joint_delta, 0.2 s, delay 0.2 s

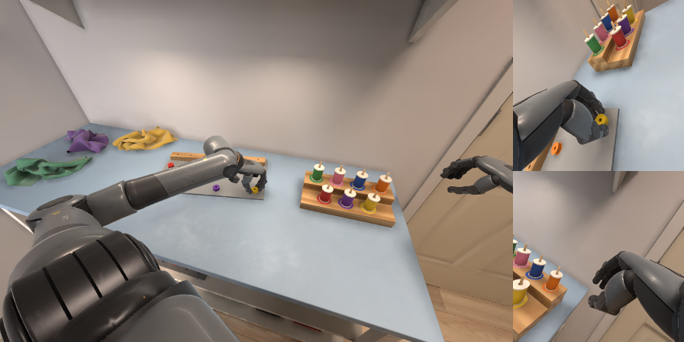R joints 52 35 -28 78 74 -47 -8, 758 -81 179, 23 44 -87, 72 53 46, 23, tips 17 27 123, 25 66 125, 6 66 125, -14 67 121. L joints -13 68 5 120 65 -54 3, 501 399 35, 3 -1 -100, -95 32 -3, 19, tips 17 -27 123, 25 -63 125, 6 -62 125, -13 -40 63. Torso joints 584. Base. Head 41 40. Camera 115 56 548, 58 50 -64, 66 -75 0

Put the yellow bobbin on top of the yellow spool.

R500500500500500500500501t500500500i500500500m500500500r499500500 L499517537515529474507485t500496499i500502500m500502499r500500499 B500500500 E500500
